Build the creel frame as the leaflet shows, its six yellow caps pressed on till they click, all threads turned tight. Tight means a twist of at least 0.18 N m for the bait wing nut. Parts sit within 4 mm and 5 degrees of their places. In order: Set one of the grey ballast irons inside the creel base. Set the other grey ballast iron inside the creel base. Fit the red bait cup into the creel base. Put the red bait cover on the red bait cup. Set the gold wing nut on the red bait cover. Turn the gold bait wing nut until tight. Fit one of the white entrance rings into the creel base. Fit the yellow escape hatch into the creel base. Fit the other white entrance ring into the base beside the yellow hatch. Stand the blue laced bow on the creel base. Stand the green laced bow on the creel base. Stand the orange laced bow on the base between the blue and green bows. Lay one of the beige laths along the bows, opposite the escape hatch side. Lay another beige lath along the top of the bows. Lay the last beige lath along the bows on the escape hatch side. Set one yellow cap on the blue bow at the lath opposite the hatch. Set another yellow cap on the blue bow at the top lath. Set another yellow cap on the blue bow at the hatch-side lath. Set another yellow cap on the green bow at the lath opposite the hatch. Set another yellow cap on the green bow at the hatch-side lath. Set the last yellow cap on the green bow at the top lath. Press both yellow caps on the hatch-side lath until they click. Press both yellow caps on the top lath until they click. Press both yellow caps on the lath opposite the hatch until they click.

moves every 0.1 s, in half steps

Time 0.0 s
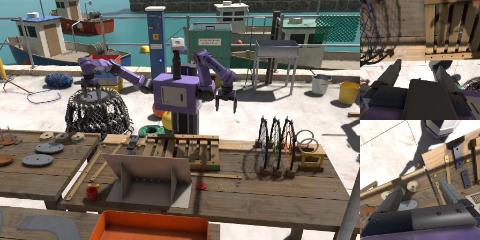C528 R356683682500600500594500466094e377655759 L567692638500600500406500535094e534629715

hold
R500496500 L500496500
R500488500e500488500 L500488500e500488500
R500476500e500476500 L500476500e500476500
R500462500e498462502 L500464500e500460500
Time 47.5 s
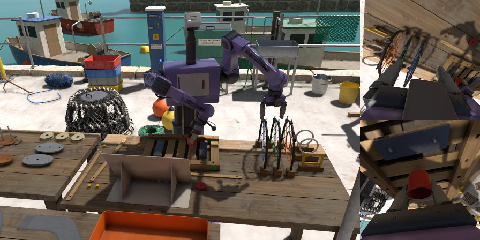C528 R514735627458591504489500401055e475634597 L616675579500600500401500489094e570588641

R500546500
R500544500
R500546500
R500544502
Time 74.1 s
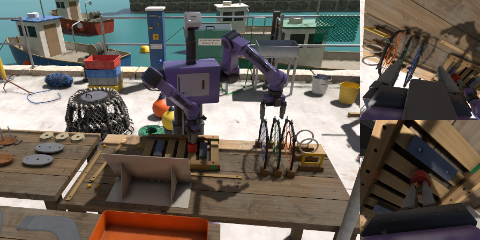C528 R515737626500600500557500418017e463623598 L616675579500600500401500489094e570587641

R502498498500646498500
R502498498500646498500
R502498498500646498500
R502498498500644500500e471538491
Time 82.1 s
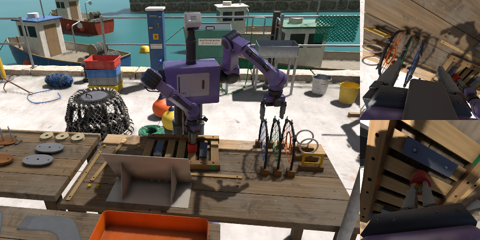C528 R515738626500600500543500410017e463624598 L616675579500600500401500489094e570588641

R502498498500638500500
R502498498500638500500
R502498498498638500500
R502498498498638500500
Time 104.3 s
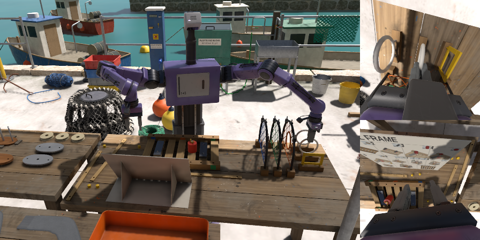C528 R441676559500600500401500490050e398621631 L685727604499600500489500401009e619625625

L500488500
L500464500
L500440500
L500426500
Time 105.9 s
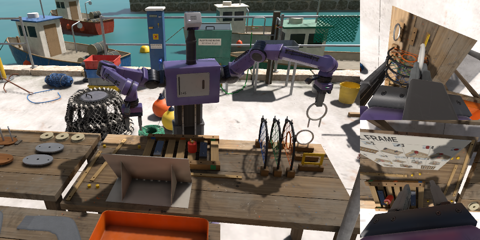C528 R442676559500600500401500490050e398621631 L678661588499600500501500400009e607601632

L418400461500490500500
R498500500 L391426466500490500500
L372454472500490500500
L362476476500490500500e389464506
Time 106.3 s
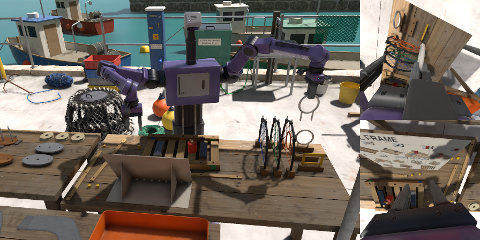C528 R441676559500600500401500490050e398621631 L660649582500600499507499400009e596595634

L357490480500490502500e384472507
L355498480500490502500
L355504482500490502500
L355512484502490502500
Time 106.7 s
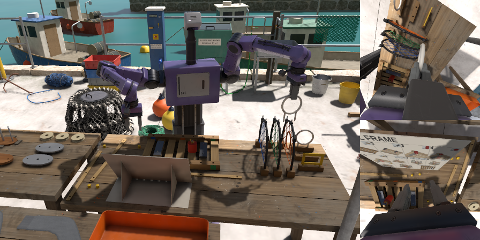C528 R441676559500600500401500490050e398621631 L637648579500600499513499401009e577590635

L358526488502490502500e417482537
L362542491500490502500e438478547
L372560496500490502500e456474553
L381576501500490502500e470478549
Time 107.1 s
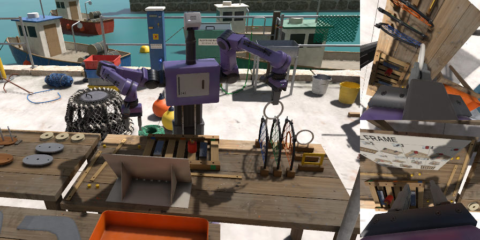C528 R441676559500600500401500490050e398621631 L614655577500600499519499402009e565587642

L391590506500490500500e483480540
L397600507500492500500e496484532
L400606509500492500500e508486521
L402608509500492502500e515492512
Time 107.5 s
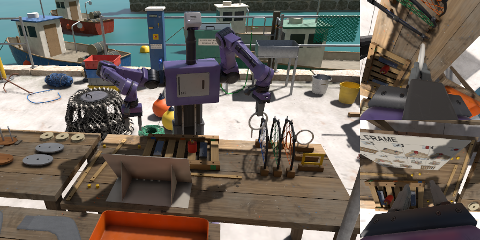C528 R441676559500600500401500490050e398621631 L597671578500600500523500403009e563585648

L402608509500490502500e520496500
L404608509500490502500e525500489
L404606509500490500500e527506479
L404606509498492500500e526512469
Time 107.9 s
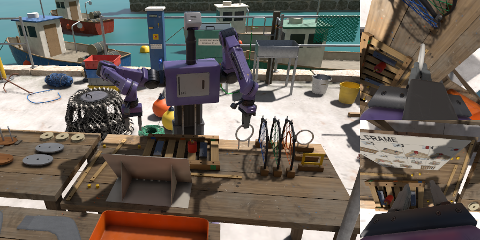C528 R441676559500600500401500490050e398621631 L582689580500600500529500404009e566585646

L409598508498492502500e514518463
L419588507498494502500e508522463
L441564507500494502500e506520468
L465538504
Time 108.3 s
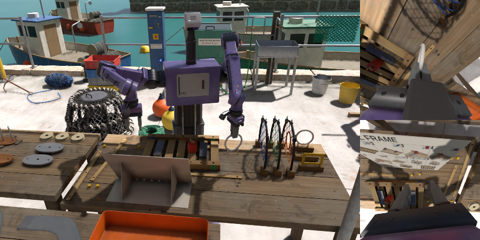C528 R441676559500600500401501490050e398621631 L569703581500600499533499405009e568588640

hold
hold
hold
hold
B500500499
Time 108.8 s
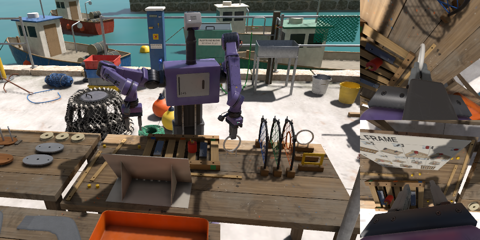C528 R441676559500600500401500490050e398621631 L568704581499600499533500406009e568589639

B497500492
B492500477
B487500459
R495498508 L495496506 B482501445
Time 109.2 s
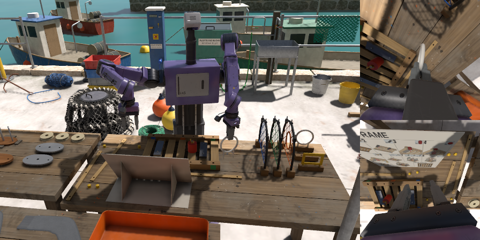C528 R434676566500600500400500495050e395621641 L562705580499600500528500404009e565589639

R494498508 B478501434
R494498506 L494496504 B475502428
L498498502 B475502426
B476502428
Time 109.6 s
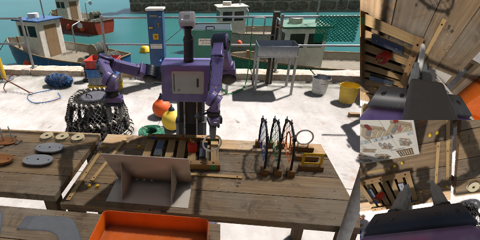C528 R410676595501600500401501515050e387621676 L538704583499600500508500400009e553589640

B478501436
B482501446
B486501459
R503500495 L503502497 B492500474
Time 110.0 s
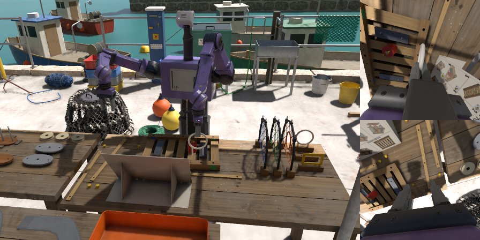C528 R396676621501600500405501531050e386621704 L520704589499600499492499400009e544589642

L503502497
R504502492 L505502496
R504502492
hold
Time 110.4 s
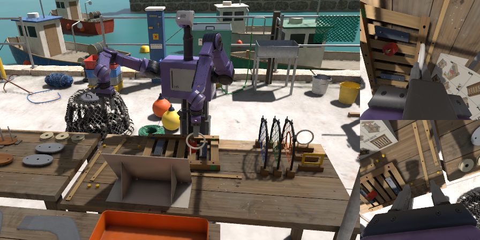C528 R395676622500600500405500532050e386621706 L519704589499600500491500400009e544589642

hold
hold
hold
hold
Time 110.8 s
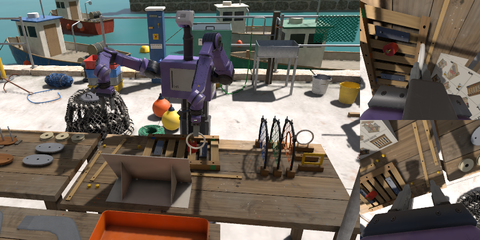C528 R395676623500600500405501532050e386621706 L519704590499600500490500400009e544589642

hold
L500522500
L501542502500502500500
L501556502
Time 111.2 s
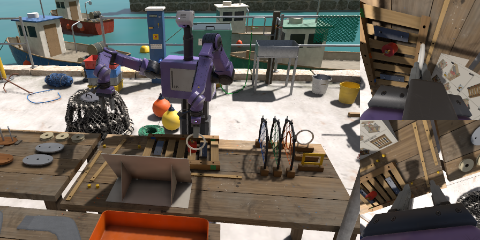C528 R395676623500600500405500532050e386621706 L519707589499600500490500400009e543590641

L500554500
L500536500
hold
hold
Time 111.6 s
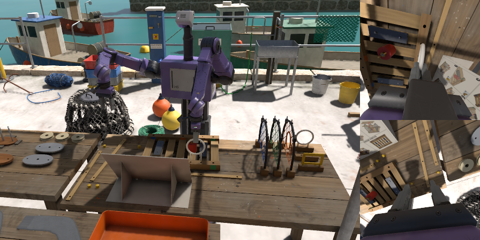C528 R395676622500600500405500532050e386621706 L519714589499600500490500401009e541593637

hold
L501500502
hold
L500502500
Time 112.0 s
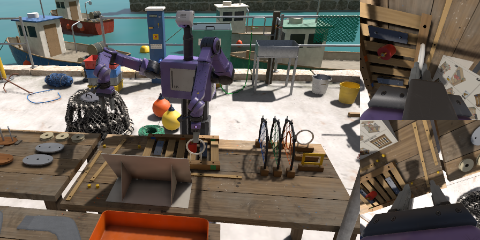C528 R395676623500600500405500532050e386621706 L519714589499600500490500401009e541593637

L497504499497500499500
L498506501
L498512501
L498520501
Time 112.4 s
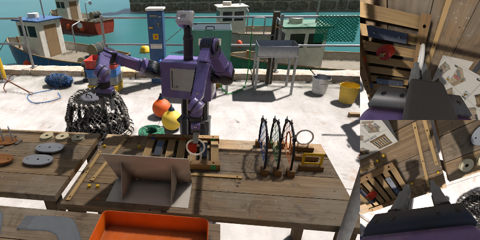C528 R395676623500600500405500532050e386621706 L519715589500600499490499401009e540594637

L500528500
L500532500
L502534499
L500536500
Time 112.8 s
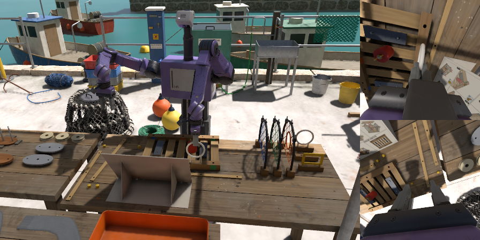C528 R395676623500600500405500532050e386621706 L519720590500600499489499401009e539596635

L500534500
L500530500
L499524498
hold
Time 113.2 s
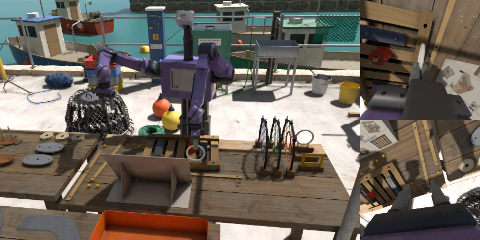C528 R395676623500600500405500532050e386621706 L519725589500600499490499401009e537599632

L500508500
hold
hold
hold
